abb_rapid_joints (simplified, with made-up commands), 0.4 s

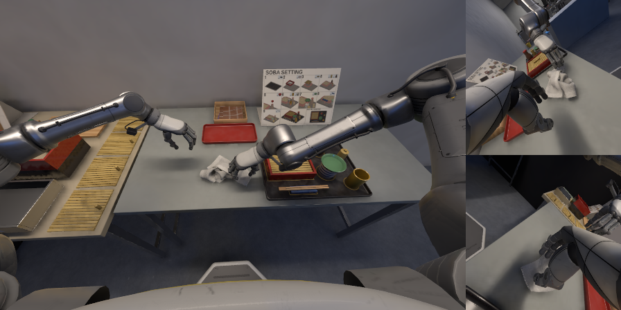R joints 85 54 -116 124 56 -14 7, 496 -67 880, 10 3 -99, -8 100 2, 43, tips 14 21 134, 25 80 135, 6 81 135, -11 81 131. L joints 57 62 -57 106 108 -57 -45, 602 181 956, 1 -9 -100, -1 100 -9, 44, tips 14 -21 134, 25 -81 136, 6 -81 135, -11 -82 131. Torso joints 757. Base. Head -3 50. Camera 133 -3 1451, 64 -3 -77, -5 -100 0
T_ROB_R: MoveAbsJ [84.9,54.3,-115.6,124.0,55.6,-13.7,6.9], v10, fine, tool0;
T_ROB_R: g_MoveTo 43.1;
T_ROB_R: Set_thumb [13.8,21.3,133.8];
T_ROB_R: Set_index [24.8,80.3,135.2];
T_ROB_R: Set_middle [6.4,80.8,134.9];
T_ROB_R: Set_ring [-11.2,81.2,131.4];
T_ROB_L: MoveAbsJ [57.0,61.5,-57.3,105.5,107.7,-56.9,-44.8], v10, fine, tool0;
T_ROB_L: g_MoveTo 44.4;
T_ROB_L: Set_thumb [13.6,-20.6,134.2];
T_ROB_L: Set_index [25.1,-81.3,135.8];
T_ROB_L: Set_middle [6.2,-81.1,135.0];
T_ROB_L: Set_ring [-11.2,-81.7,131.1];
Set_torso [757.5];
Set_base [0.0,0.0,0.0];
Set_head [-2.9,50.0];

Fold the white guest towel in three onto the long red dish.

T_ROB_R: MoveAbsJ [85.6,53.4,-117.1,123.4,56.5,-12.3,5.2], v20, fine, tool0;
T_ROB_R: g_MoveTo 43.3;
T_ROB_R: Set_thumb [13.9,21.2,133.6];
T_ROB_R: Set_index [24.7,80.4,135.2];
T_ROB_R: Set_ring [-11.2,81.0,131.3];
T_ROB_L: MoveAbsJ [56.7,61.7,-57.1,105.3,108.0,-57.2,-45.6], v10, fine, tool0;
T_ROB_L: Set_thumb [14.1,-20.3,134.2];
T_ROB_L: Set_index [25.1,-80.5,135.7];
T_ROB_L: Set_ring [-11.2,-81.8,131.1];
Set_base [0.0,0.1,0.0];
Set_head [-2.8,50.0];
